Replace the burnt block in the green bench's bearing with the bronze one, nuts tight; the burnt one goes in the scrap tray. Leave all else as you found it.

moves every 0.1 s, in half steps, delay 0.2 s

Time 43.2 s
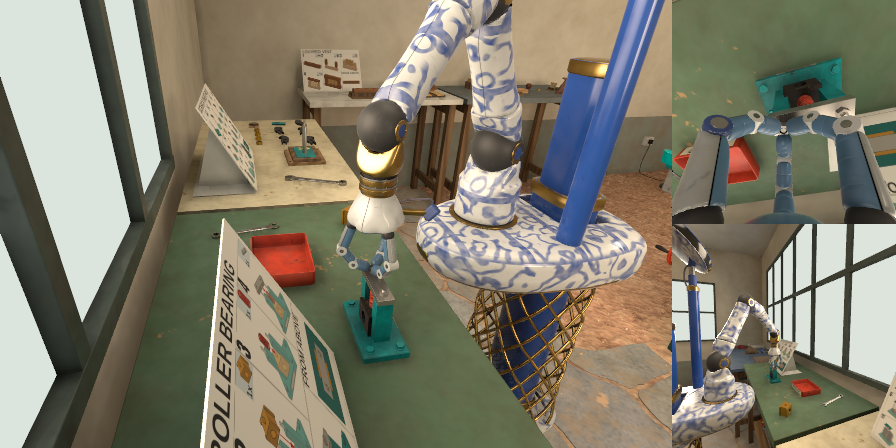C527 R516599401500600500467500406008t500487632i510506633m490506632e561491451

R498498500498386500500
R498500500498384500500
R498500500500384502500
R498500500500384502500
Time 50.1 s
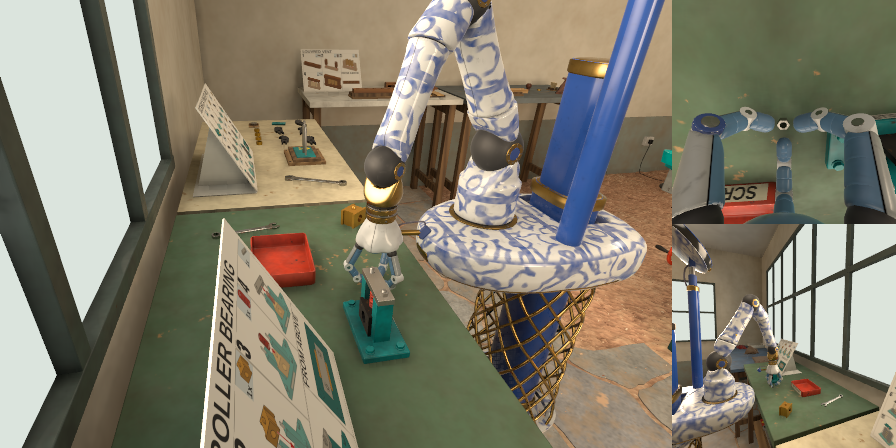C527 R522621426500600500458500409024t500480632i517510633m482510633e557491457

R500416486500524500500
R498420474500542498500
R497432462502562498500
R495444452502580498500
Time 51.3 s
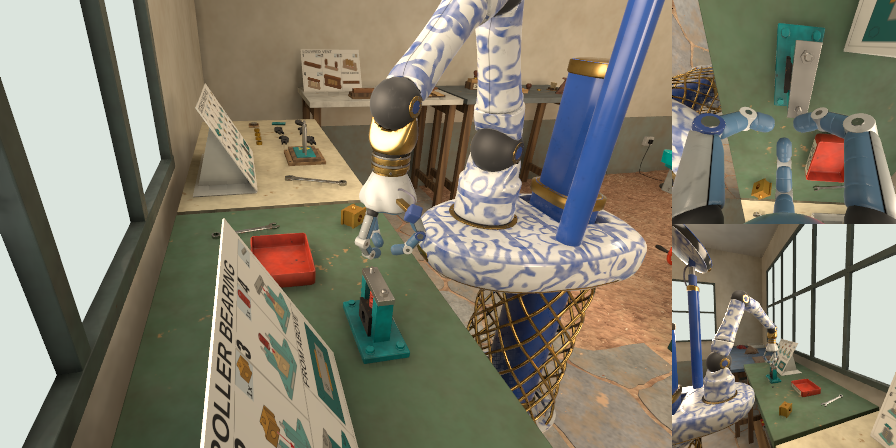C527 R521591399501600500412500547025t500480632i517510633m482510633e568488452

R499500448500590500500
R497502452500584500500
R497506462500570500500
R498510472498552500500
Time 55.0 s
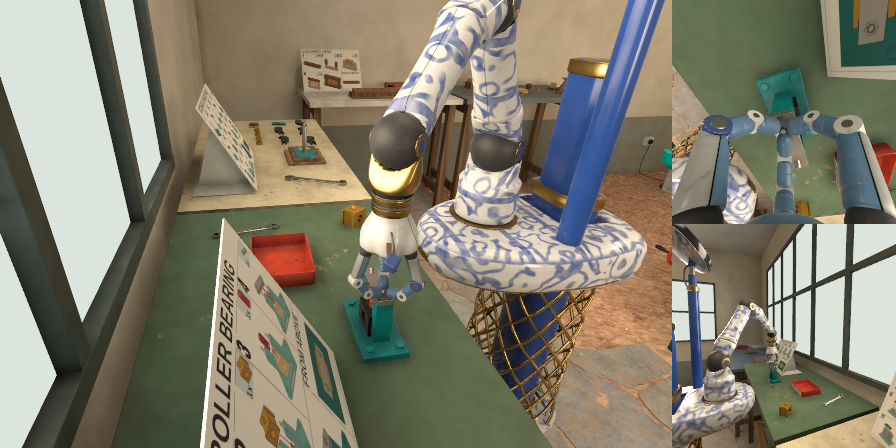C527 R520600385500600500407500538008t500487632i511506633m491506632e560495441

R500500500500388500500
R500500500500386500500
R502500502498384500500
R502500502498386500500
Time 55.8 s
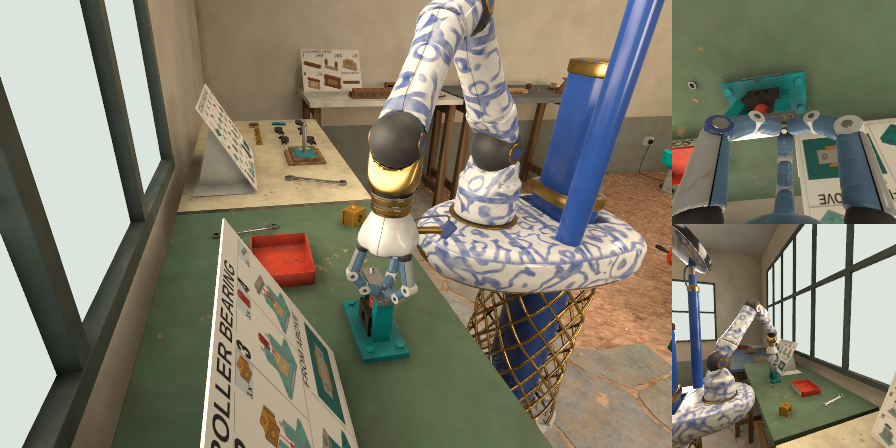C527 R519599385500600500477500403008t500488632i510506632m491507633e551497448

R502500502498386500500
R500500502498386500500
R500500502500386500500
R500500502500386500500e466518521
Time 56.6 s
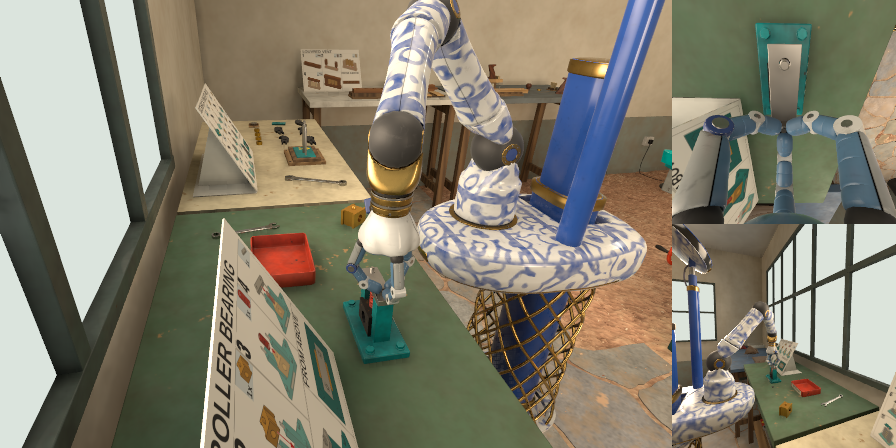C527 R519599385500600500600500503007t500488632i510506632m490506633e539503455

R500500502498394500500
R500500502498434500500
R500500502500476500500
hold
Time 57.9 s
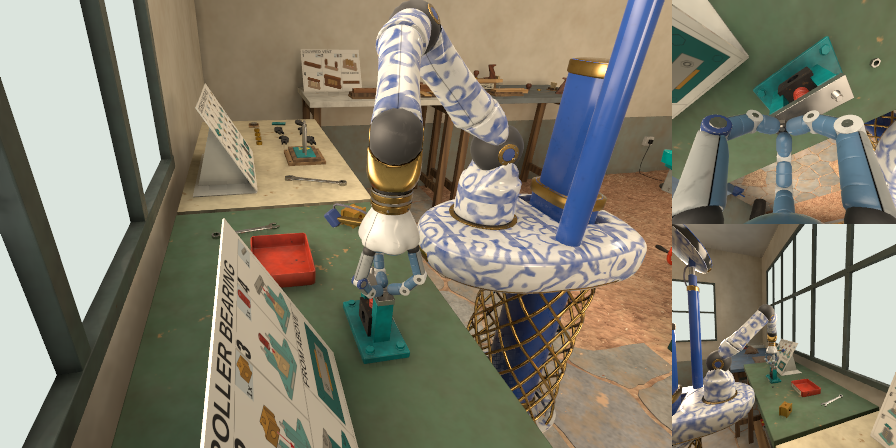C527 R519599385500600500588500547011t500485633i511506632m489507633e537504457

R500498498502616500500i503502501
R500498500502616500500
R500500500502616500500
R500500500502614498500
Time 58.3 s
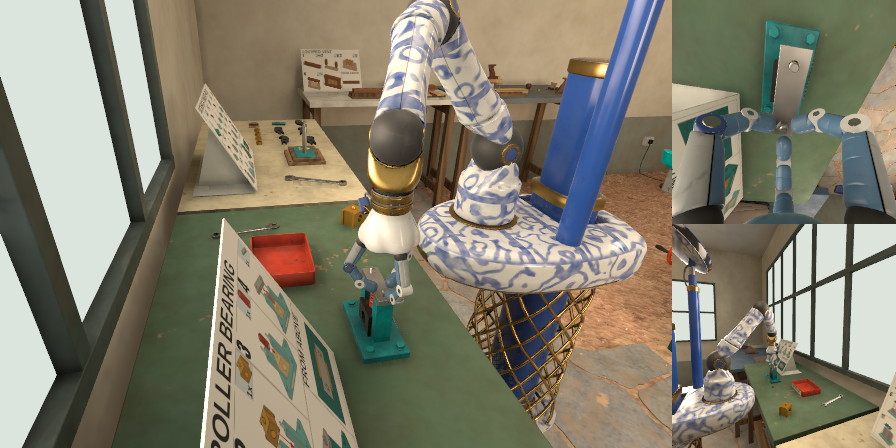C527 R520599385500600500593500463021t500481633i515509632m484509633e544500453

R500500500500616498500i501500500
R500500500500616500500
R500500500502614500500
R498498500502614500500e516496488
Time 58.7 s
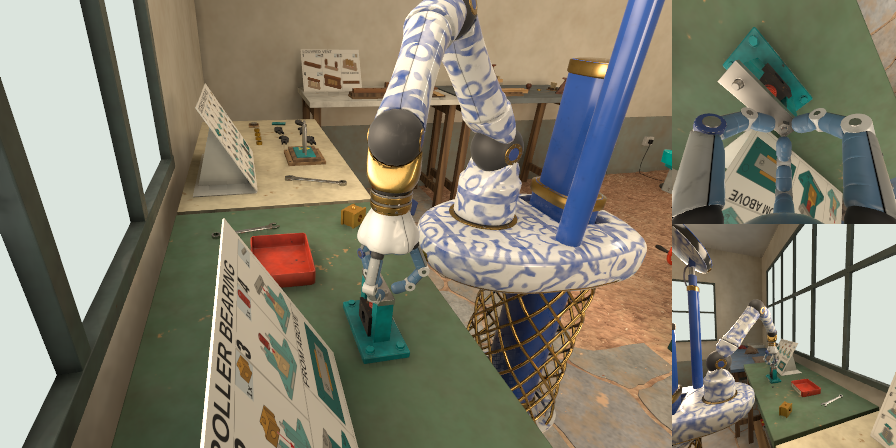C527 R520599385500600500531500405022t500481633i516509633m483509633e550497449

R498500500502616500500
R500500500502614500500
R502500500502616500500
R500500500500614500500
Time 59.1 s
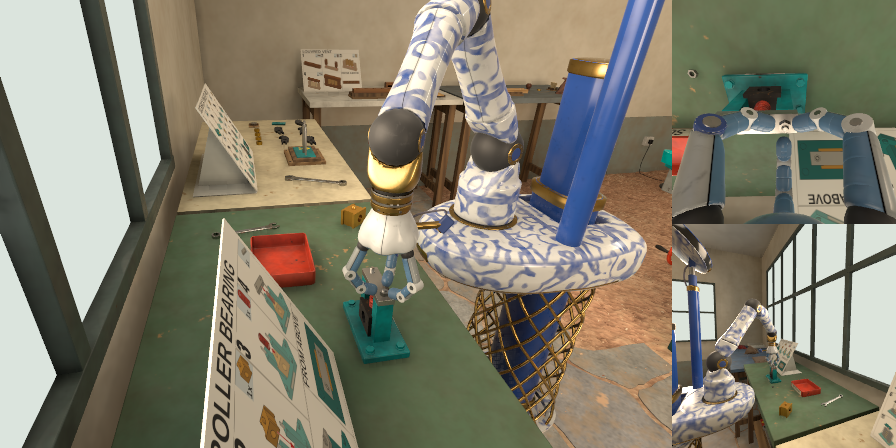C527 R519599385500600500448500415022t500481633i517509633m483509633e554496446

R498500500500614500500
R500500500500614500500
R500500500502614500500
R500500502502614500500
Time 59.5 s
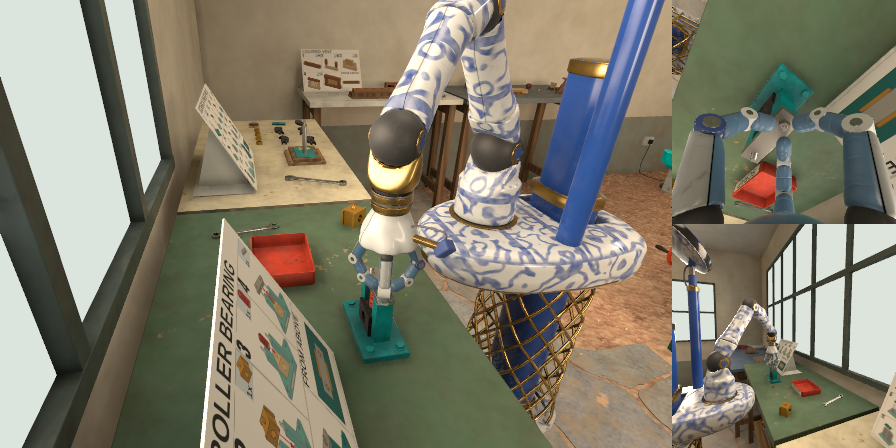C527 R519599385500600500401500484022t500481633i517509633m483509633e559496443

R500500502500614500500
R500498500500614500500
R500498500500616500500
R500500500500608500500
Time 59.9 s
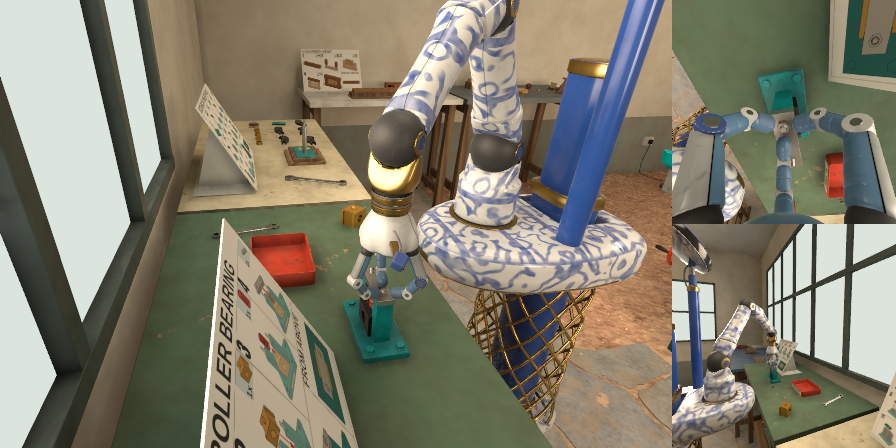C527 R520599385500600500424500565022t500481633i517509633m483509633e563495440

R500500500500568500500
hold
hold
hold
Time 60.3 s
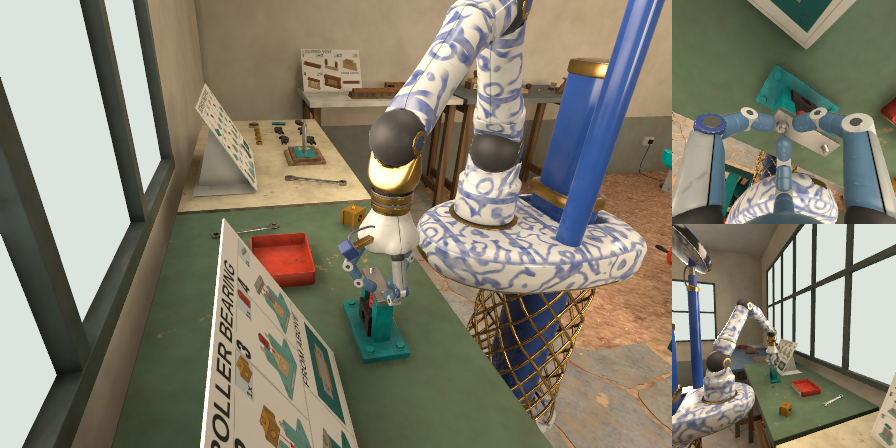C527 R520599385500600500477500597022t500481633i517509633m483509633e565495438

R500504500t500505500i495498500m505497500
R500506500500498500500
R500504500500496500500t500505500i495498500m505497500
R500502502500496500500t500504500i495497500m505497500
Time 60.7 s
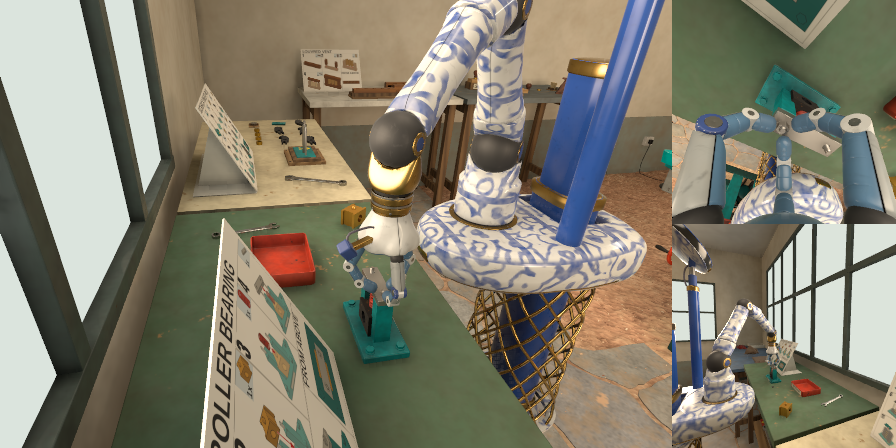C527 R520600385500600500476500597015t500484633i513508633m486508633e565496438

R500500502500496500500t500502500i496497500m503499500
R500500500500488500500t500499499i495497499m500500499
R500500500500450500500t500502498i498499498m504498497
R500500500500408500500t500505497i496497496m507496495
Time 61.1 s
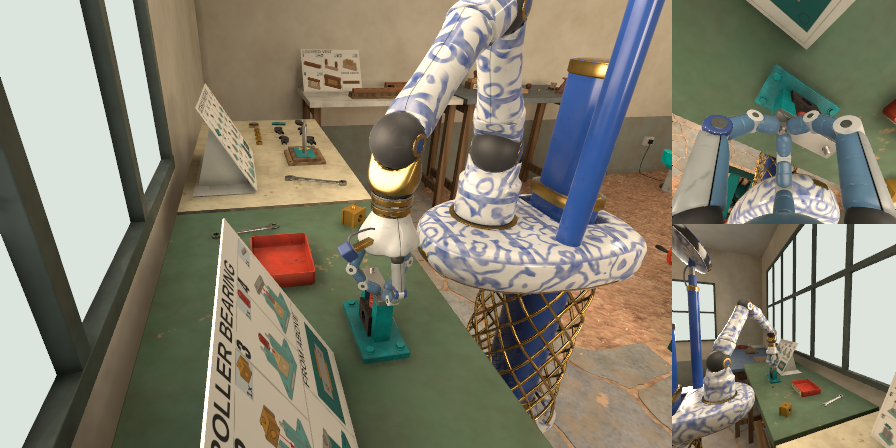C527 R520600385500600500471500596010t500486633i510506634m488506634e565496438

R500500500500388500500i496496495
R500500500498384500500i495496495
R500500500498386500500t500505497i493496495m507496495
R500500500500386500500
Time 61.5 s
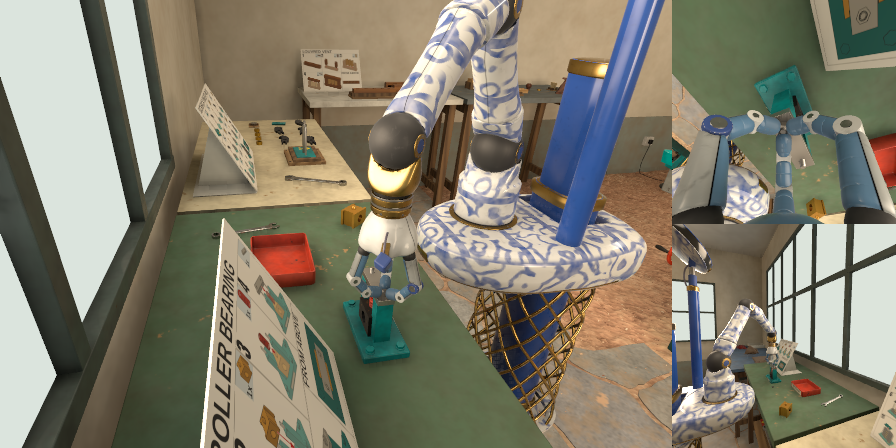C527 R519600385500600500412500548008t500487632i510506632m490506633e561496441

R502500502500384500500
R502500502498386500500
R500500502498386500500
R500500502500386500500
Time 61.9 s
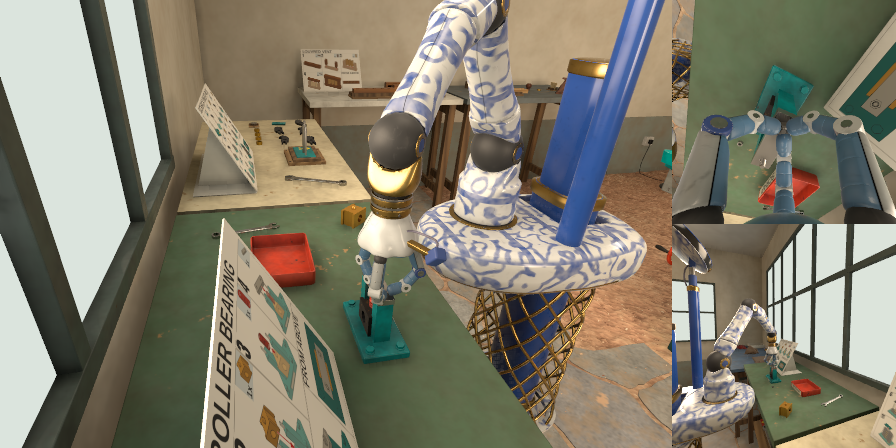C527 R519600385500600500411500455008t500487632i510506633m490506632e557496444

R500500502500384500500
R500498502498384500500e472506520
R500498502498386500500
R500500502498386500500
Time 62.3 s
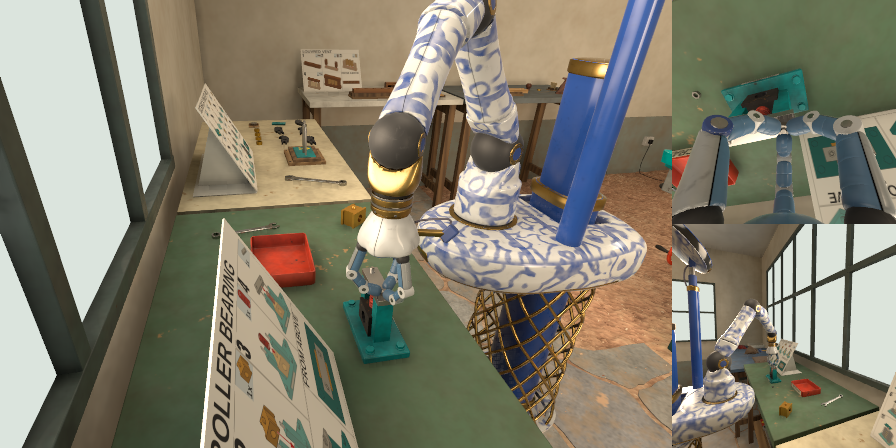C527 R519600385500600500467500406008t500487632i510506633m490506633e552497447

R500500502500386500500i493495494
R500500502500386500500
R500500502498386500500
R500498502498386500500
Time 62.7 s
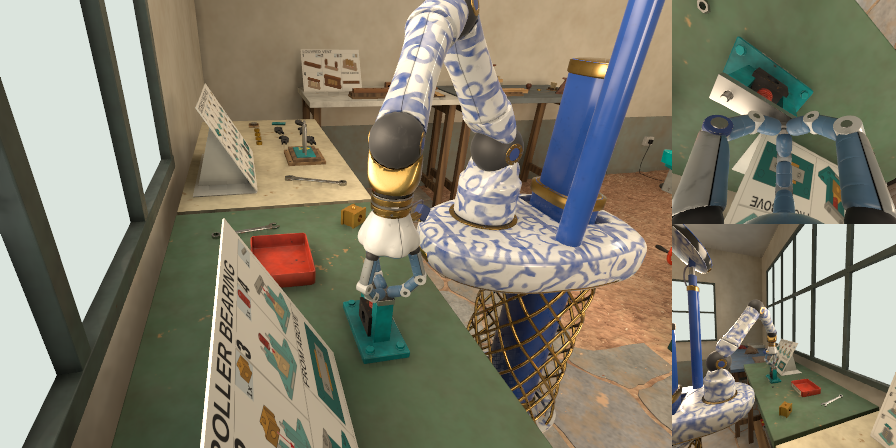C527 R520600385500600500550500413008t500488632i510506632m490506633e547499450

R500498502498386500500
R500500502498386500500
R500500502498384500500
R500500502498384500500
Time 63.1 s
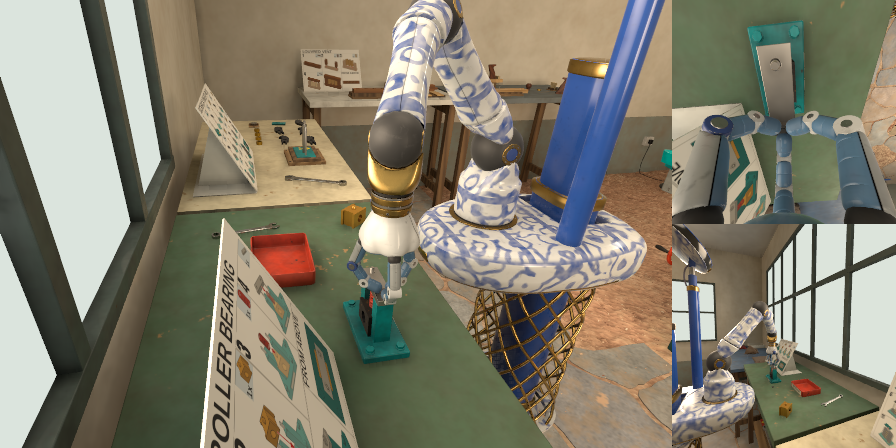C527 R520599385500600500598500481008t500488632i510506632m490506633e541502454

R500500500498384500500
R500500500498394500500
R500500500498434500500
R500500500498476500500
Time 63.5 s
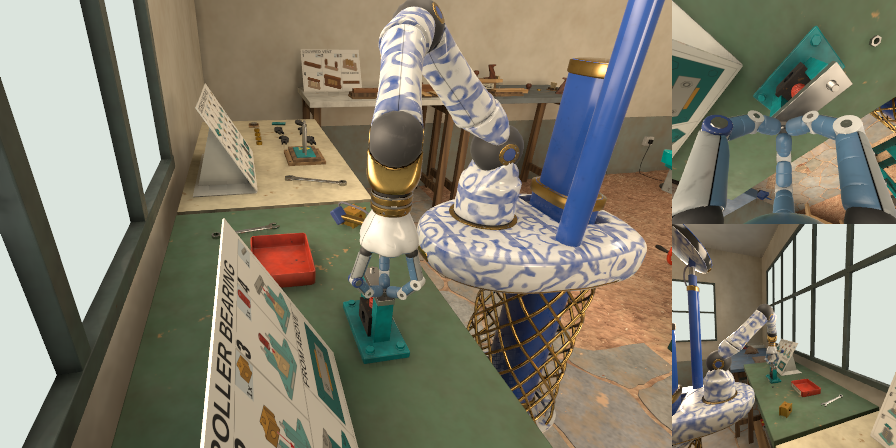C527 R519599385500600500579499561007t500487632i510506632m490506632e535506458

Rt500503498i494497496m506496496
R500500500500500500500t500502499i495497497m505497497
Ri496498498m503497498
R500500500500502500500t500501500i499499499m501499499
R500500500500504500500t500499500i501500500m499500500
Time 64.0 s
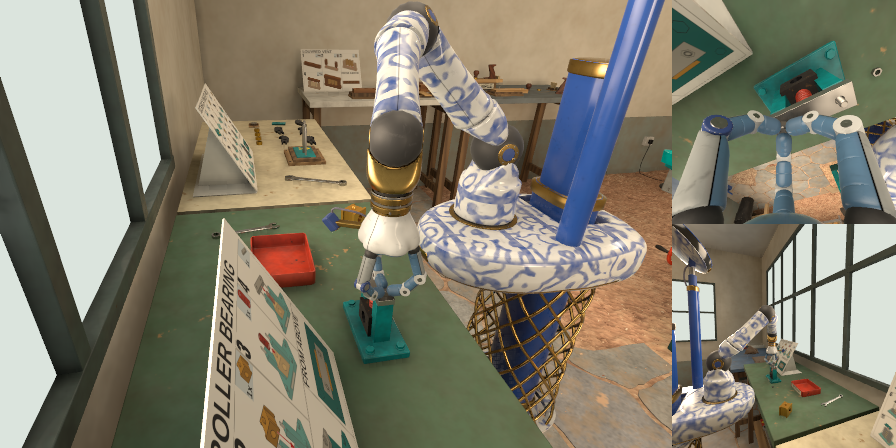C527 R519599385500600500572500569008t500487632i510505632m490506633e534507459

R500498500500504500500i501501500m499501500
R500496500500512500500t500498500i502501500m498501500
R500496500502550500500t500497500i503502500m497502500
R500498500502592500500t500495500i505503500m495503500e521484489
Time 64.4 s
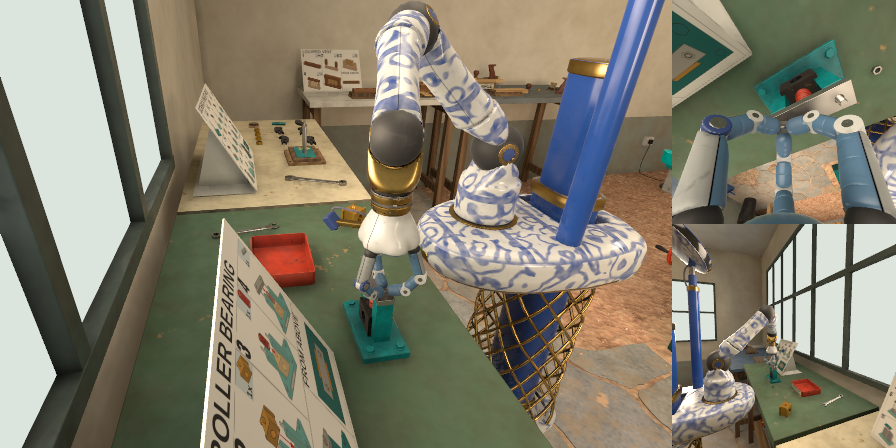C527 R519599385500600500579500562011t500486632i511506632m489506632e535506459

R500498500502612500500
R500500500502614500500m497502500
R500500500502616500500
R500500500502616500500
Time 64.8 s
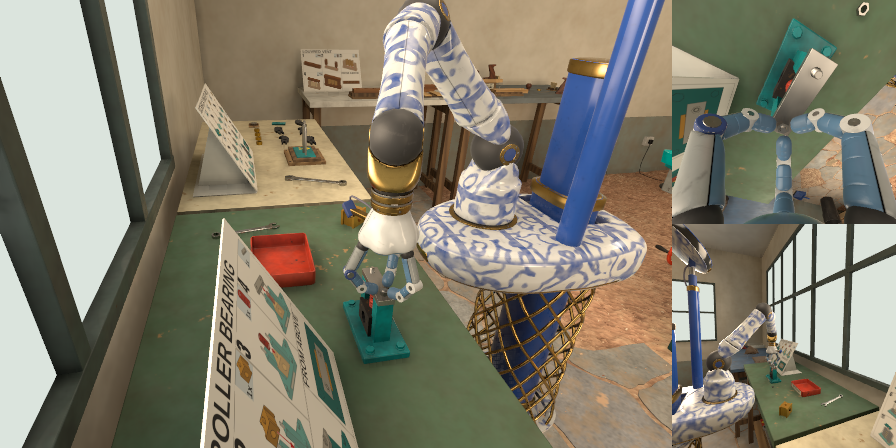C527 R519599385500600500600500495020t500481632i516509632m484509632e540502455

R500498500502616500500
R500498500500614500500
R500500500500614500500
R500500500502614498500
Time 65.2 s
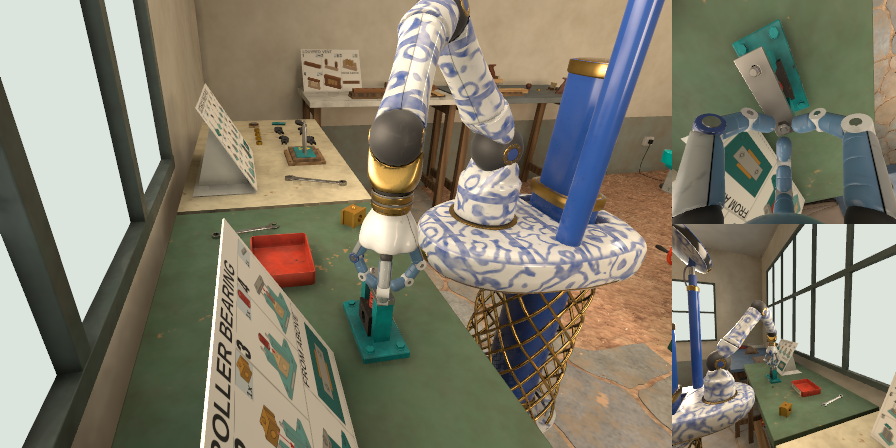C527 R520599385500600500560500420021t500481632i516509632m484510632e547499451

R500500500502614498500
R500500500502616500500
R500500500502616500500
R500500500500614500500
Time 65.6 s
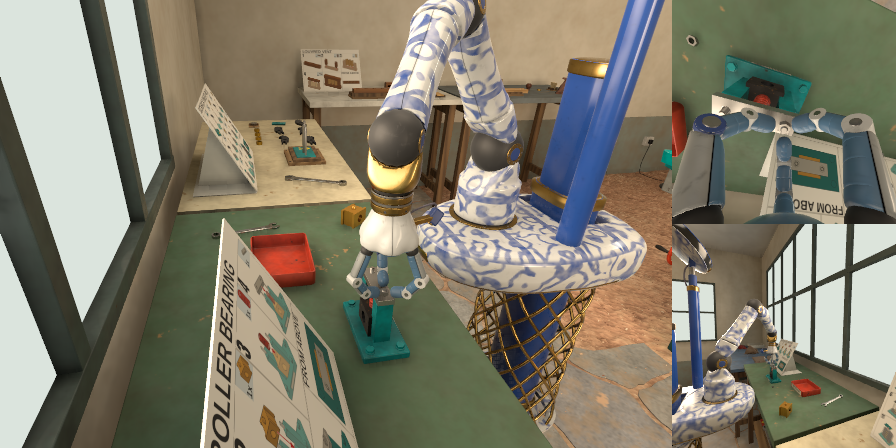C527 R520599385500600500467500406021t500481632i516509632m484510632e552497448

R500500500500612500500
R500498502502616500500
R500500500502616500500
R500500500500616500500
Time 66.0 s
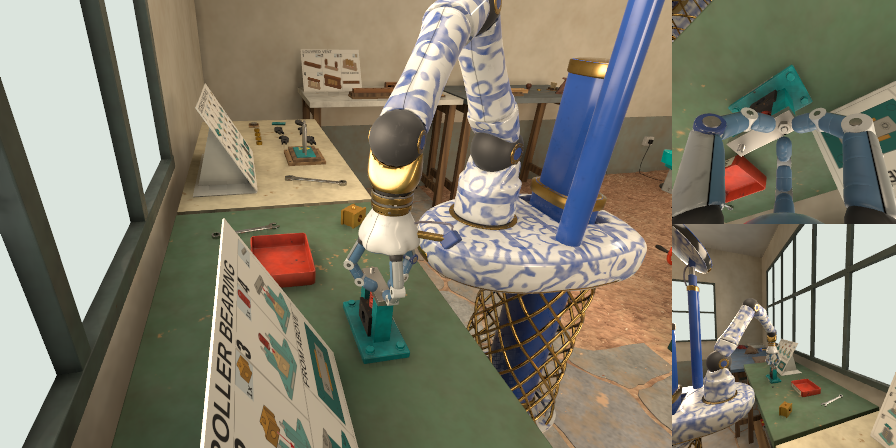C527 R520599385500600500407500464021t500481632i516509632m484510632e557496444

R500500502500614500500e513498492
R498500502500614500500
R498500500502616500500
R500498500502616500500
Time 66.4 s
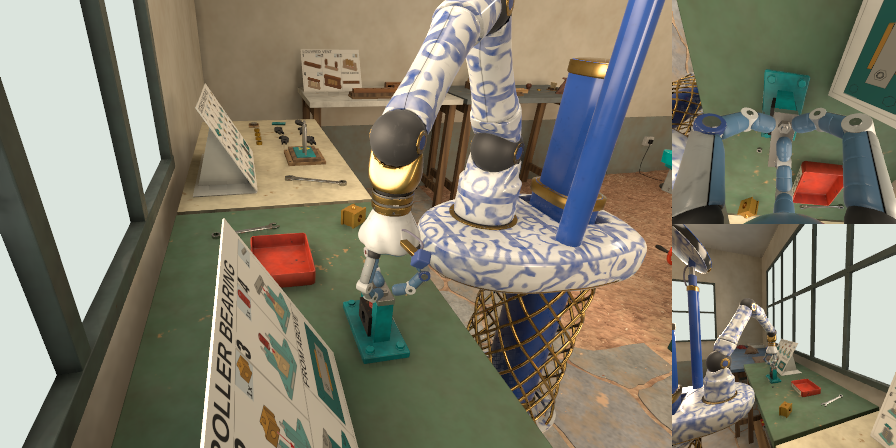C527 R519599385500600500407500537021t500481632i516509632m484510632e560495442

R500500500500614500500
R500500500500606500500
R500500500500566500500
R500500500500522500500
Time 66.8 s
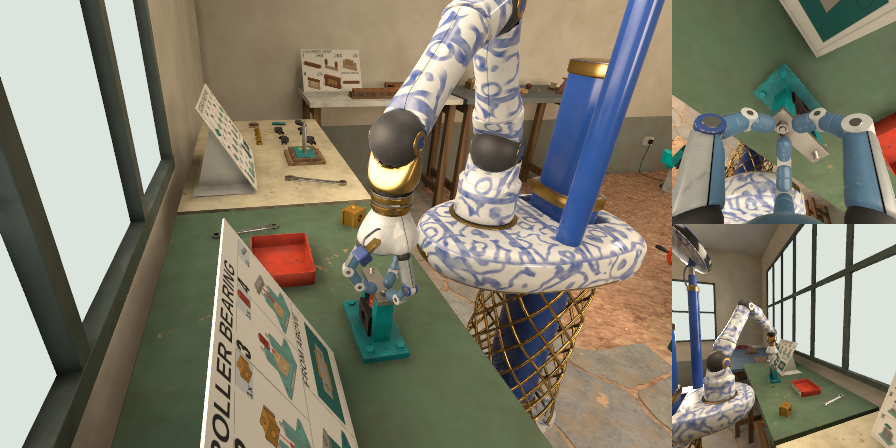C527 R520599385500600500467500594021t500481632i516509632m484510632e564495439

hold
hold
R500502500t500505500i496498500m504497500
R500504500500498500500
R500504500500496500500t500505500i496498500m504498500
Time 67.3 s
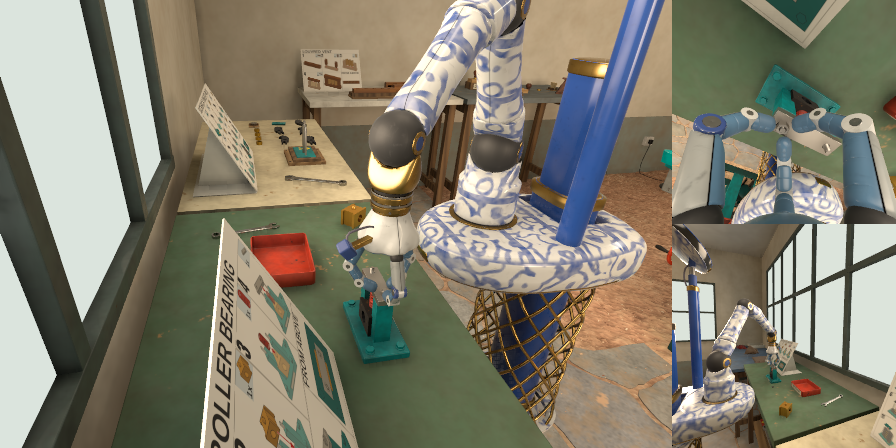C527 R520599385500600500476500597021t500481632i516509632m484509632e565495438

R500502500500496500500t500504500i496498500m505498500
R500500502500496500500t500499500i496498500m504498500
R500500502500488500500i496498500m500500499
R500500500500450500500t500502499i499499499m502499498
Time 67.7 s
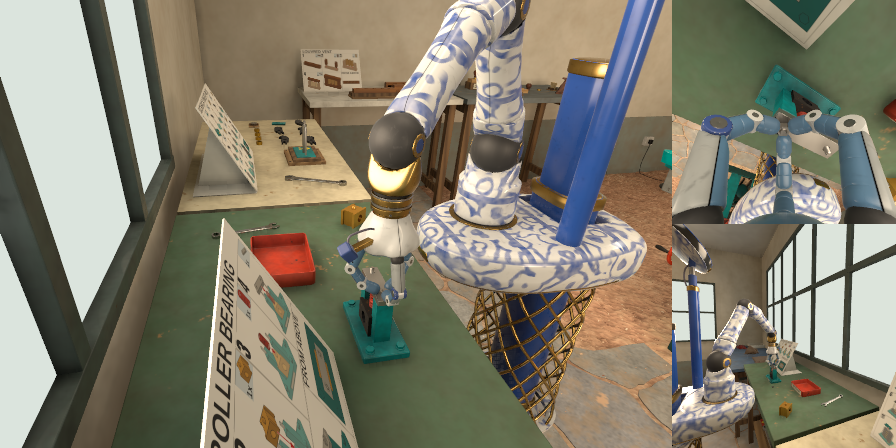C527 R520600385500600500474500597010t500487633i511507632m488507633e564496438

R500500500500408500500t500505498i497498497m505498497
R500500500498388500500t500506497i495497495m507496496
R500500500498386500500t500506497i494496495m507496495
R500500500498386500500m506496496
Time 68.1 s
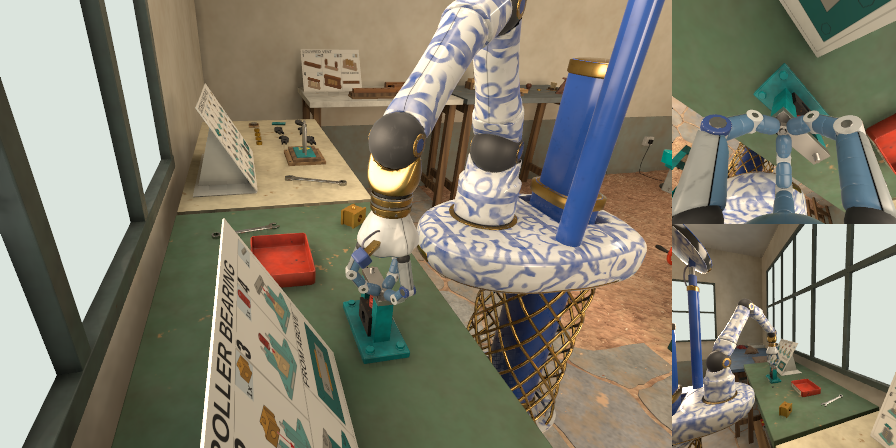C527 R520600385500600500433500574009t500487632i510506632m489506632e562496440

R500500500500386500500t500505497
R500500500500384500500
R500500500498386500500
R500498502498386500500
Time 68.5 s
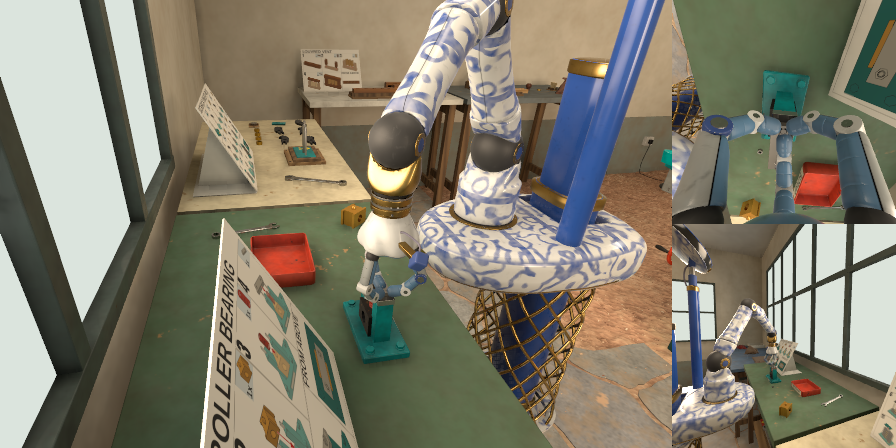C527 R519600385500600500400500496008t500487632i510506632m490506632e558496443

R500498502498386500500
R500500500498386500500
R500500500500386500500
R500498502500384500500
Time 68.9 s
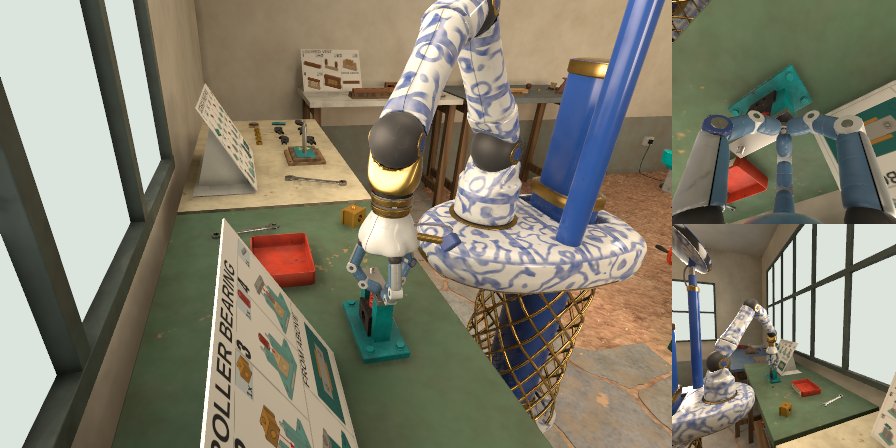C527 R519599385500600500438500422008t500488632i510506632m490506632e554497446

R500498502498384500500
R500498502498386500500
R500498500498386500500e470512520
R500500500498386500500
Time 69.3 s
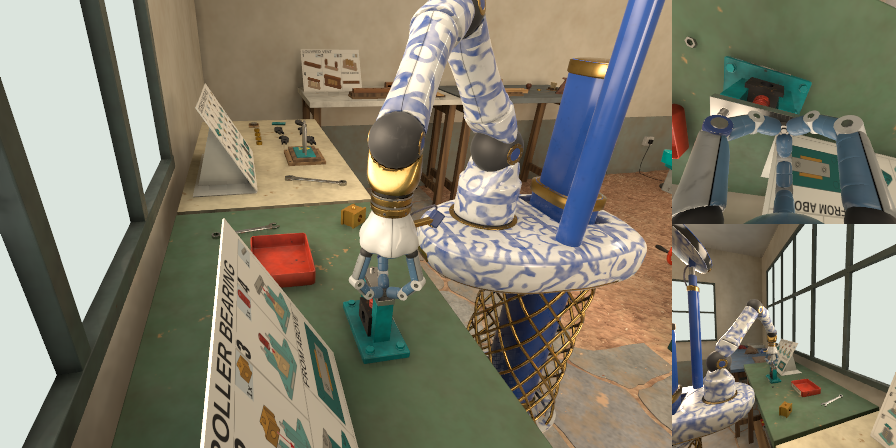C527 R520599385500600500519500402008t500488632i510506632m490506632e549498450

R500500500498384500500
R500498500498386500500
R500498500498386500500
R500500500498384502500
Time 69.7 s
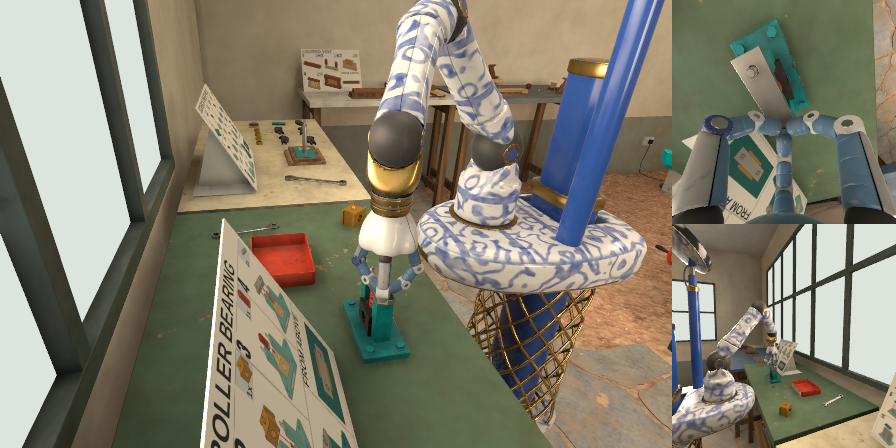C527 R519599385500600500587500451008t500488632i510506632m490506632e542501454

R500500500498386502500
R500500500498386500500
R500500500498392500500
R500500500498434500500
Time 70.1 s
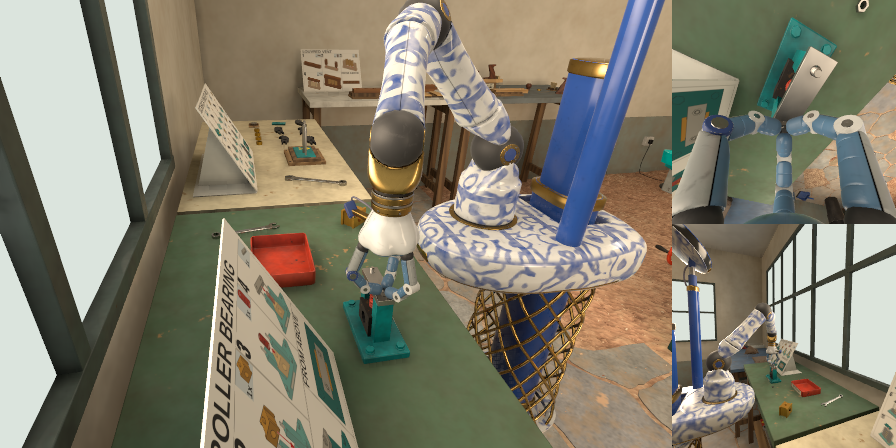C527 R519599385500600500594500535008t500488632i510506632m490506632e536505457

R500500500500476500500
Rt500503498i495496496m504496497
Rt500502499i496497497m503497498
Ri497497497m502498498
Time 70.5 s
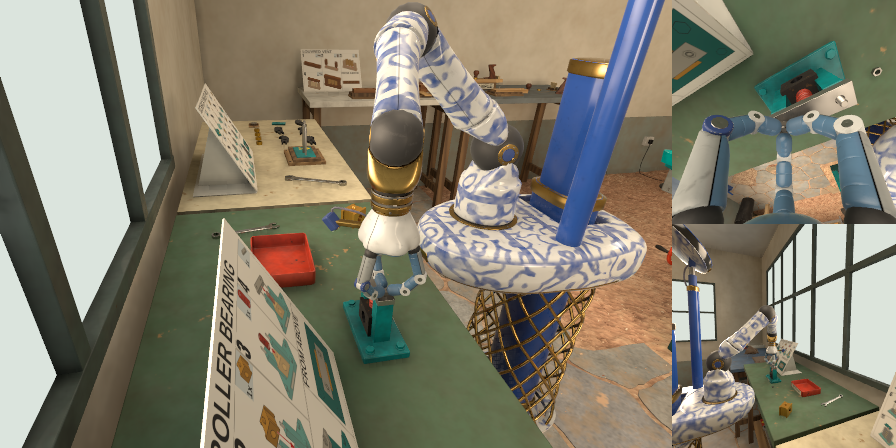C527 R519599385500600500572500569008t500488632i510506632m490506632e534507459

R500500500500502500500t500501499i499499499m501499499
R500500500500504500500t500499500i500501500m500501500
R500498500500504500500i501501500m499501500
R500496500500512500500t500498500i502501500m498501500
R500498500500550500500t500497500i503502500m497501500
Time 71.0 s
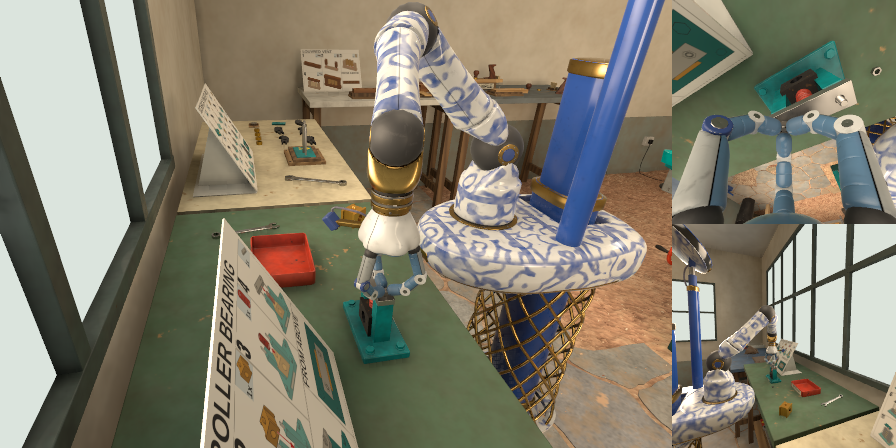C527 R519599385500600500573500568008t500487632i511506632m490506632e534507459

R500500500502592500500t500495500i505503500m495503500
R500500500502610498500t500496501
R500498500502614500500t500497501i503502501e524482487
R500498502502614500500
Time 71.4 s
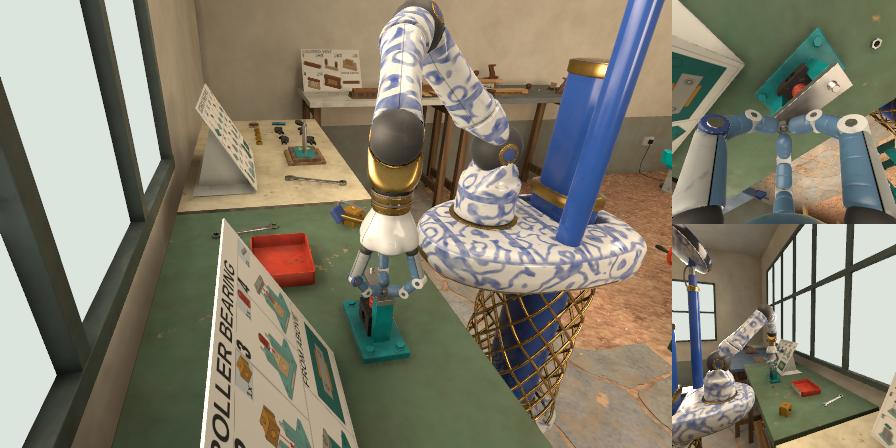C527 R519599385500600500596500527017t500483632i514508632m486508632e539503456

R500500500502614500500
R500500500502614500500
R500500500500616500500
R500500500500616500500
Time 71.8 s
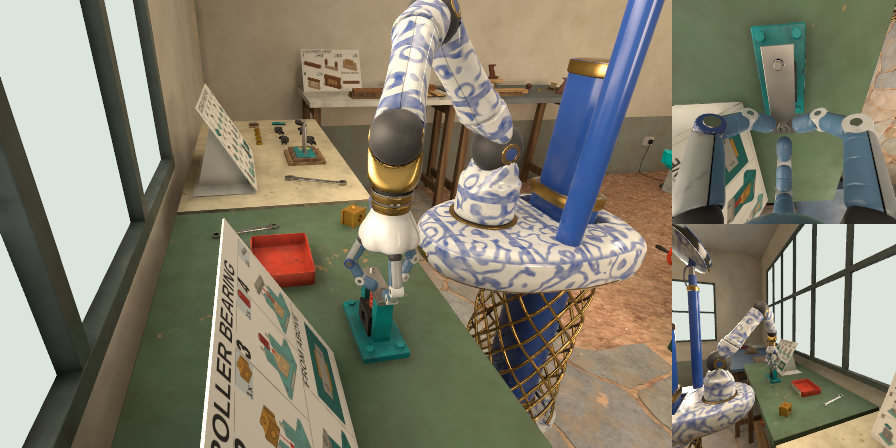C527 R519599385500600500583500444021t500481633i516510633m484510632e544500453

R500500500502614498500
R500498500502614498500
R500500502502614500500
R500500502502616500500
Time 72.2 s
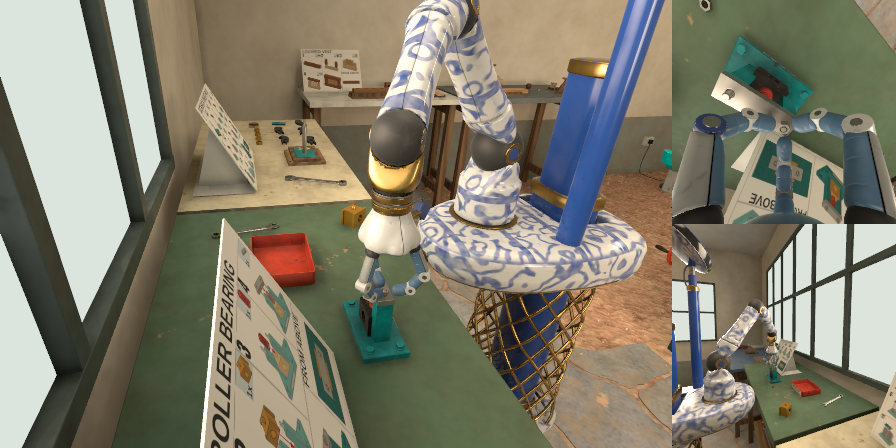C527 R520599385500600500500500400021t500481633i516510633m484510632e550497449

R498500500502616500500
R498500500500614500500
R500500500500612500500
R500500502502614500500
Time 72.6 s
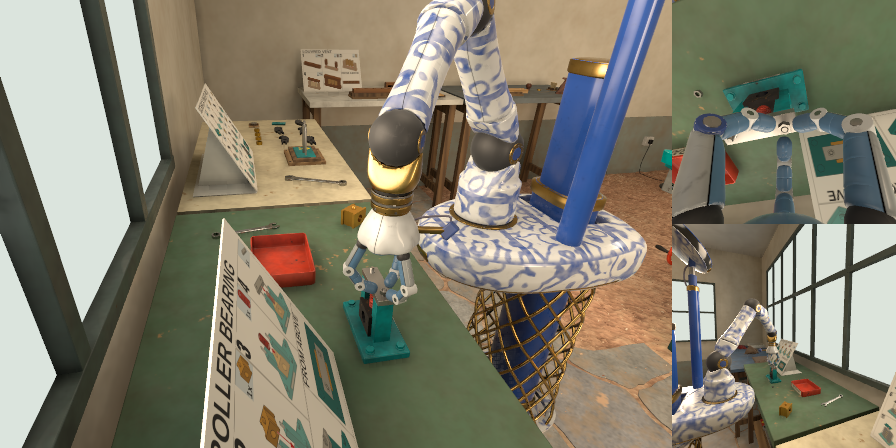C527 R519599385500600500431500428021t500481633i516510633m484510632e555496445

R500500500502614500500
R500500500500616500500
R500498502500614500500
R500498502502614500500
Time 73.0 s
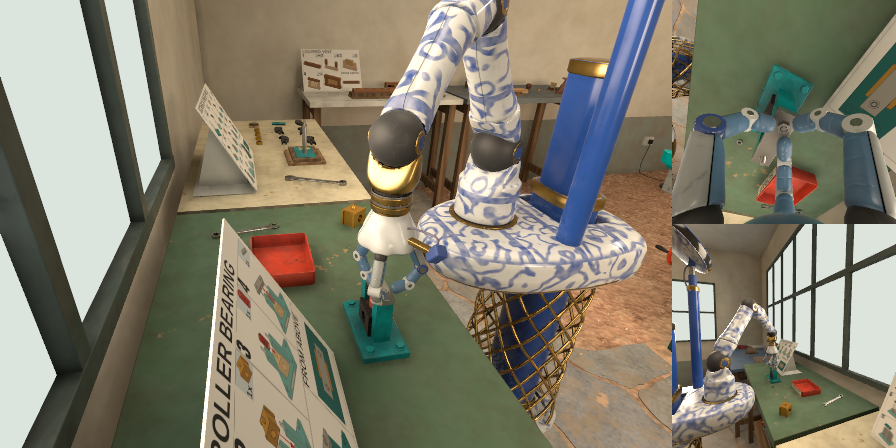C527 R519599385500600500400500506021t500481633i516510633m484510632e560495442

R500500500502616500500
R500500500500614500500e513500490
R500500500500608500500
R500500500500568500500
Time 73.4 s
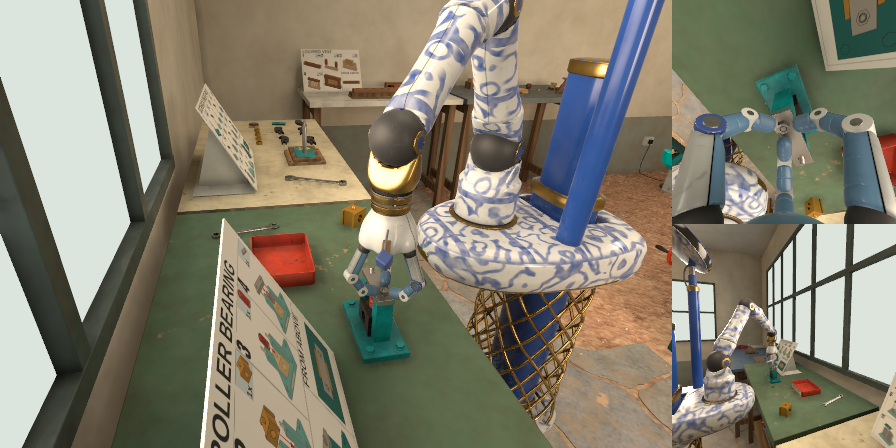C527 R520599385500600500449500586021t500481633i516510633m484510632e563495439

hold
hold
hold
R500502500t500506500i496497500m504497501
